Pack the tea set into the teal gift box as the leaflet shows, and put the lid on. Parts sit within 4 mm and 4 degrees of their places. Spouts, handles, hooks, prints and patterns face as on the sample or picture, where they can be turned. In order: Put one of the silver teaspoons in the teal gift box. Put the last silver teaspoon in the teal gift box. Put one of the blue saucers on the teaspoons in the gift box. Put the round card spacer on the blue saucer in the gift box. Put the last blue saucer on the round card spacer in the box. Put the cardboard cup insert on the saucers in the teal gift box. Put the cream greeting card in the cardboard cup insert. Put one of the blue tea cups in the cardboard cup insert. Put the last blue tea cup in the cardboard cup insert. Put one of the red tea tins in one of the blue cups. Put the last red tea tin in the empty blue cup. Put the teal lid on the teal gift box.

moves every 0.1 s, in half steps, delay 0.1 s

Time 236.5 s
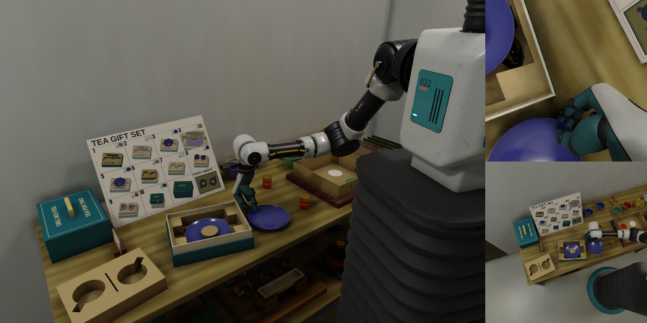C526 R501667492550579464436561546004t515537625i524555626m506557626r490540566l478539560e574607503

Rt502521490i497490495m499488494r500500497
Rt503522490i498490495m499489494r500500497l501500497
Ri498489496r500500497l501500498
Rr500500497l501500498
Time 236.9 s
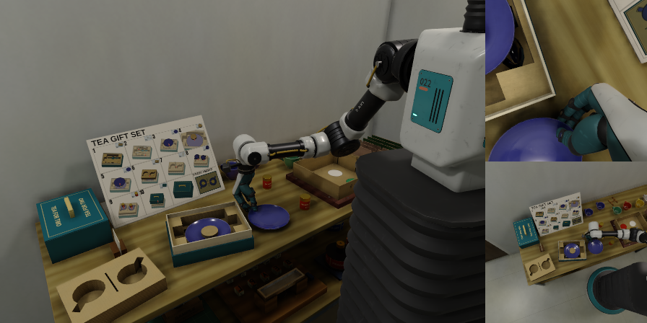C526 R501667492550579464436561546000t515539623i524553625m506553625r490540563l479540557e574607503

Ri497489495r500500497l500500498
Rm500489495r500500497l500500498
hold
Rr500501497l500501498
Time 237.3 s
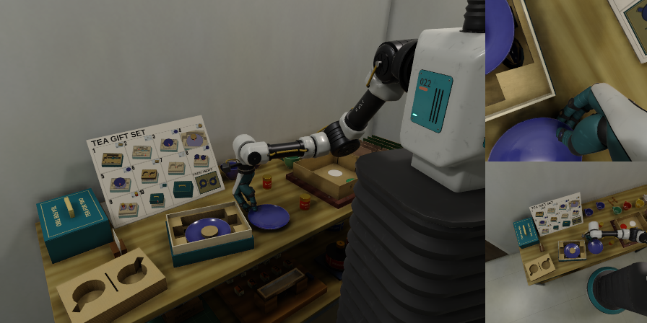C526 R501667492550579464436561546000t515539623i524553625m506553625r490540560l479540555e574607503

hold
R501498498
Rr500501499l500501498
hold
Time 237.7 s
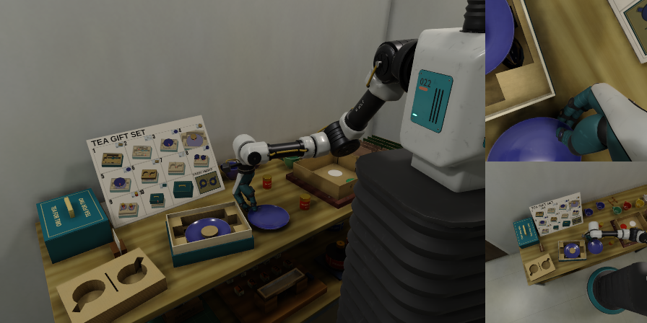C526 R501667492550579464436561546000t516539623i524553625m508553625r490541557l478541553e574607503

R501498496
Rr499501499
hold
R501490498
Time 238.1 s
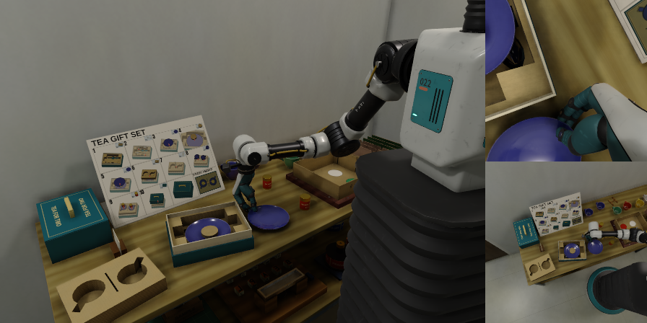C526 R501667491550579464436561546000t516539623i524553625m508553625r490542556l478542551e574607503

R503478497
R506464495
R507454496
R506442495
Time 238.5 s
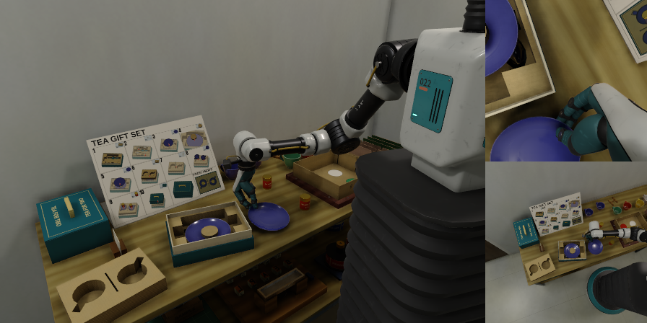C526 R501662491550579464436561547000t516539623i524553625m507552625r490542556l478542551e574606505

R508432494
R498422501500494500500
R479416521500484500500
R456418537500474500500t502523491i498491497m498492496r500501500
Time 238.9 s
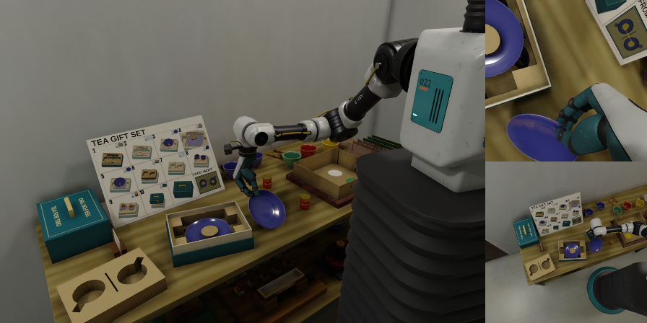C526 R502649491550579466435561545000t516538624i523552624m507551624r490542556l478542551e574599513

R437424544500472500500
R424434540501472498500
R414438531501470498500
R407448511500466500500
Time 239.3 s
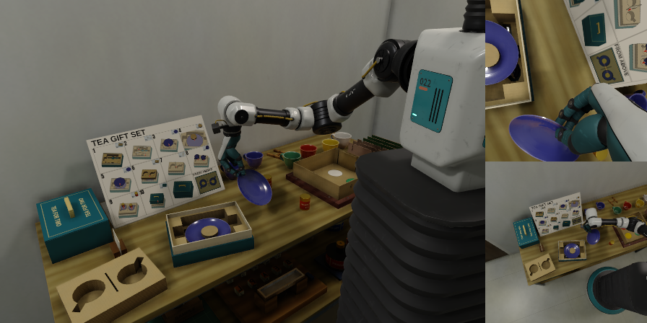C526 R489634501556579476427561532000t516538624i524552625m506551624r490543556l478542551e562593515

R405458489500464500500
R414472459500462500500
R428482431502462501500t502523489m500493496
R448492408502462501500
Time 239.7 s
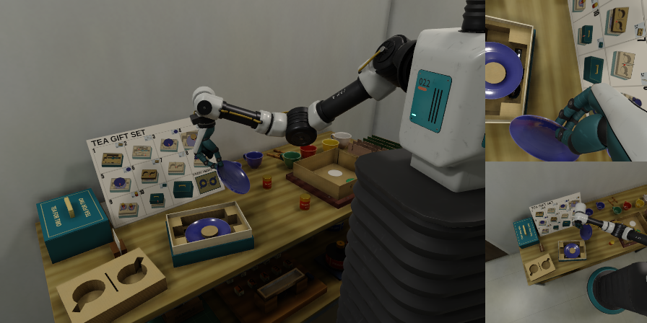C526 R470627498560579490422561512000t516538624i524552625m506551624r490543556l478542551e540593495

R466496394502464501500
R482498389502468501500
R491500387502470501500
R496502393500474500500
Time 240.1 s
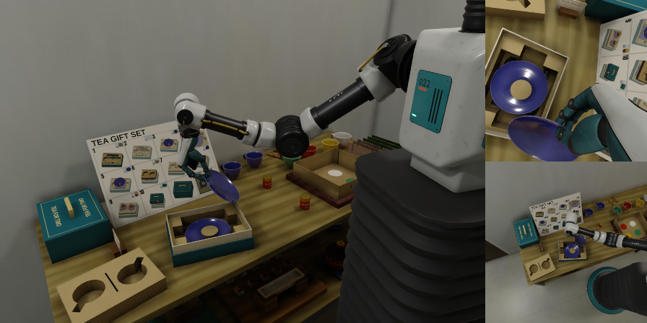C526 R463627478561579506421561493000t516538624i524552625m507551624r490543556l478542551e530593474

R497504403500478500500
R499506418500480500500
R498512435500482500500
R500514458500486500500
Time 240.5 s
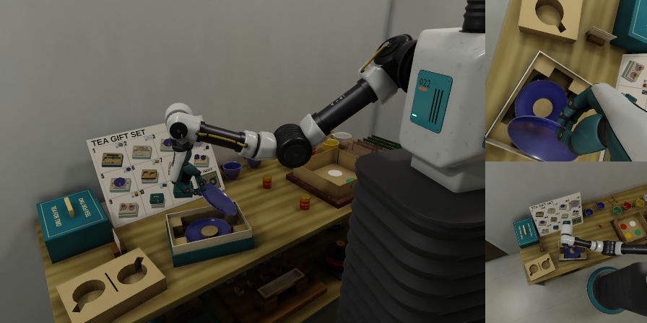C526 R462629459559579515423561481000t516538624i524552625m507551624r490543556l478542551e528594458

R500506479
hold
hold
hold
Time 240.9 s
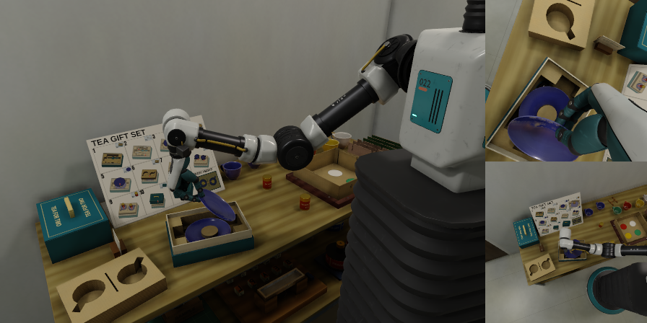C526 R461631456558579518424561477000t516538624i524552625m507551624r490543556l478542551e528593454

hold
Rt501524489i498492496m498493497
R504494499
hold
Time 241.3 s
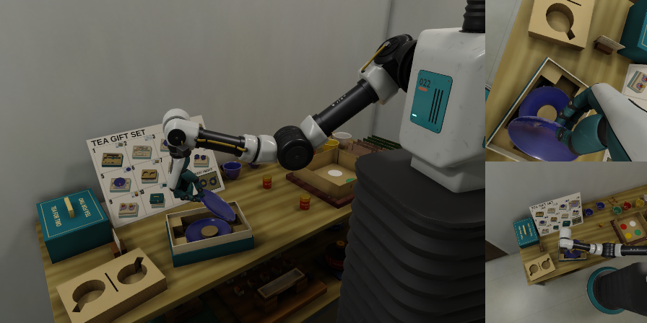C526 R461631456558579518424561477000t515538624i524552624m506551624r490543556l478542551e528593454

hold
hold
R502510499501498498500
R501526496501496498500
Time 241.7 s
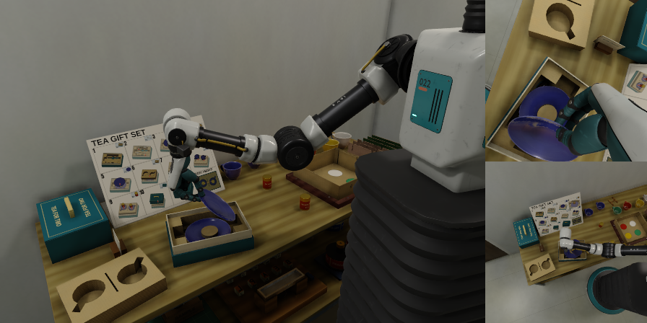C526 R462631456558579518424561477000t515539624i524552624m505551624r490543556l478542551e528594454

R501532496501496498500
R499530496
R490532493
R478538490
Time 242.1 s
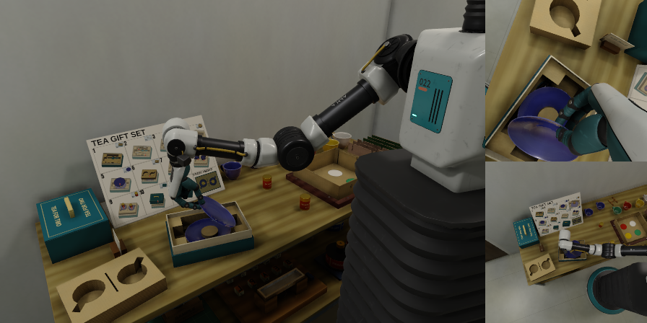C526 R461638455559579519425562476000t515539624i524552624m505551624r490543556l478542551e529594454

R474542488
R478544490
R483544493498500506500
R489542495496500513500
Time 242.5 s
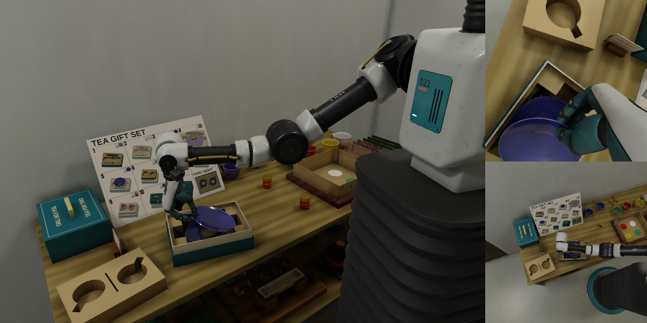C526 R456648454559578519426562476000t515539623i524552624m505552625r490543556l478542551e524588451

R497538497494500519500
R501530498493500523500
R499518498493500523500t502521491i497489496m500490495
R497510495491500523500
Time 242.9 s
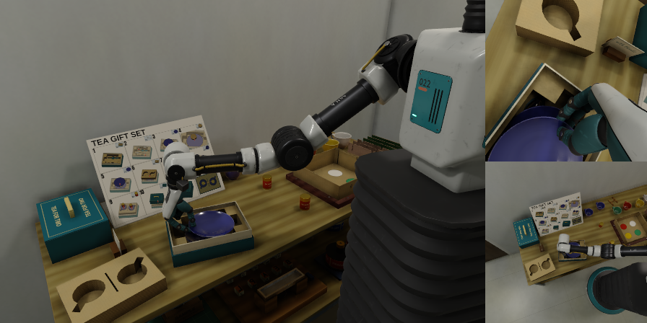C526 R454656453548586516418551473000t515541623i525555625m505554626r490543556l478542551e528592452

R493504494494500515500
R493502496498500508500
R491498495499500504500t502520491i496487494m500488493
R493498496499500504500
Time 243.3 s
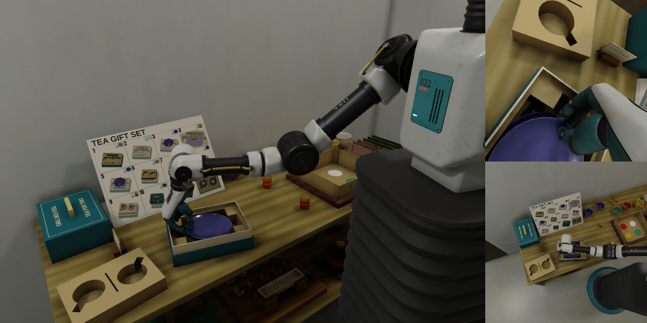C526 R452657452541590514414543472000t515541623i525555626m506554626r490543556l478542551e532597454

hold
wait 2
Rt503519492i497486494
hold
R502500499498500508500t501510497i498493498m499494497
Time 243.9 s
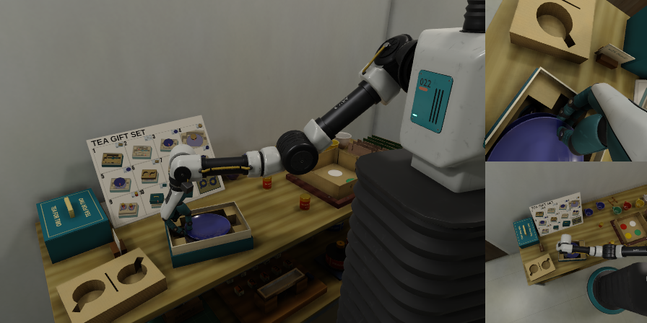C526 R451657452540591513414542472000t515541623i525555626m507554626r490543556l478542551e531596453

R504502499495500517500t499500500i499500500m500499500
R508502500491500524500t499498500i499502500m500502500
R512502501489500530500t500496500i499503499m500504499
R512500503489500530500t500489500i501511500m500513499r500499502l500499501
